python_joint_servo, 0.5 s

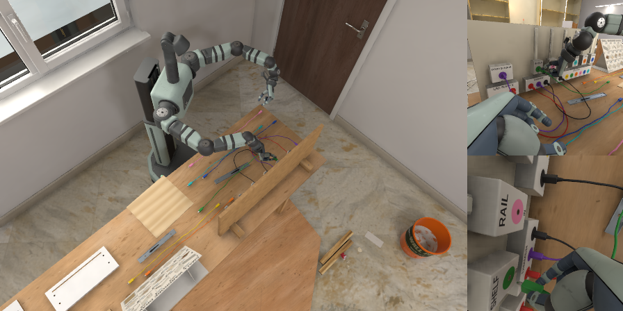R joints 90 26 91 67 60 18 104, 706 -153 141, 91 27 -31, -26 -20 -94, 3, tips 14 28 104, 13 48 105, 6 38 53, -9 36 47. L joints 95 43 83 62 55 -59 -76, 540 174 199, -54 -58 -62, -74 68 1, 15, tips 12 -20 104, 13 -59 105, 6 -36 62, -8 -34 55. Torso joints 711. Base. Camera 675 -1149 1892, -10 47 -88, 96 29 5
right.servo_j([1.573, 0.457, 1.597, 1.165, 1.045, 0.313, 1.822])
right.gripper.move(0.003)
right.move_thumb(0.014, 0.028, 0.104)
right.move_index(0.013, 0.048, 0.105)
right.move_middle(0.006, 0.038, 0.053)
right.move_ring(-0.009, 0.036, 0.047)
left.servo_j([1.664, 0.757, 1.455, 1.077, 0.968, -1.030, -1.319])
left.gripper.move(0.015)
left.move_thumb(0.012, -0.020, 0.104)
left.move_index(0.013, -0.059, 0.105)
left.move_middle(0.006, -0.036, 0.062)
left.move_ring(-0.008, -0.034, 0.055)
torso.move(0.711)
base.move(0.000, 0.000, 0.000)

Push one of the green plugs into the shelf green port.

right.servo_j([1.569, 0.447, 1.587, 1.121, 1.022, 0.309, 1.804])
right.gripper.move(0.000)
right.move_thumb(0.014, 0.034, 0.102)
right.move_index(0.014, 0.041, 0.103)
right.move_middle(0.005, 0.038, 0.053)
